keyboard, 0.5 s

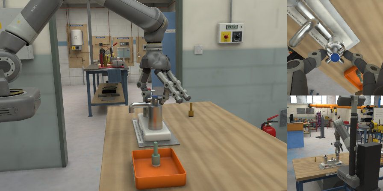R 38 190 935, 0 100 0, 78 0 -62, 40, tips 0 -33 176, 30 122 159, 0 30 178, -30 125 157. Camera 349, 0 19 98, 100 3 0

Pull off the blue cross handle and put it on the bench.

> x17 thumb 0 8 0 index 0 -1 1 middle 0 -10 0
